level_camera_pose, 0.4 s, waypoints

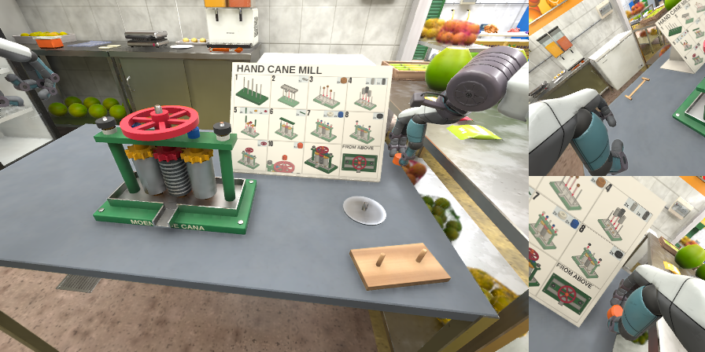R 371 324 543, 0 100 0, 8 0 100, 22, tips 22 37 153, 33 79 155, 8 80 155. L -539 179 538, 0 100 0, -38 0 -92, 17, tips 25 -32 134, 25 -84 136, 9 -54 93. Base. Head 8 36. Camera 394, 0 59 81, 100 0 0
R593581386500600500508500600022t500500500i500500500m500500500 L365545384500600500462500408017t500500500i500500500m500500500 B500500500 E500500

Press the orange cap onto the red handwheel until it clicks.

R591555385500600499509501600007t502528490i498486495m500485493 Li500499500m500500499 E501500
